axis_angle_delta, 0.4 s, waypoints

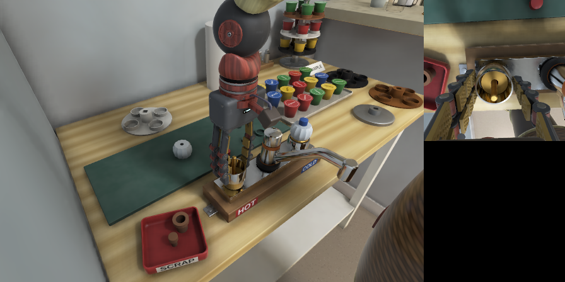R 449 194 107, 0 0 -100, -2 -100 0, 55. Camera 174 451 471, 63 -46 -62, -60 -80 -2

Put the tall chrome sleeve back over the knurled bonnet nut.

position: -0.1 0.0 -1.0; gripper: 5.0
